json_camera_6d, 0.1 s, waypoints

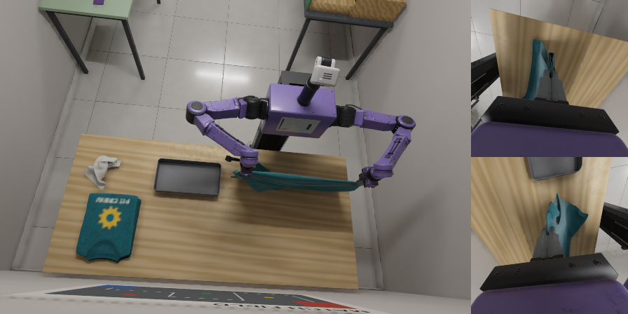R 40 78 1439, -9 38 92, 3 -92 39, 4. L 644 134 1480, -10 37 92, -4 92 -38, 4. Base. Camera 2479, 10 -37 -92
{"right": {"position": [0.040, 0.078, 1.439], "rotation": [-0.995, -0.067, -0.074, 0.034, -0.922, 0.385], "gripper": 0.004}, "left": {"position": [0.644, 0.134, 1.480], "rotation": [0.994, 0.074, 0.075, -0.041, 0.925, -0.378], "gripper": 0.004}, "base": [0.000, 0.000, 0.000]}

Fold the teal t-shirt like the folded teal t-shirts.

{"right": {"position": [0.043, 0.041, 1.405], "rotation": [-0.993, -0.096, -0.063, 0.066, -0.924, 0.377], "gripper": 0.000}, "left": {"position": [0.651, 0.092, 1.448], "rotation": [0.992, 0.117, 0.053, -0.089, 0.923, -0.374], "gripper": 0.004}, "base": [0.000, 0.000, 0.001]}
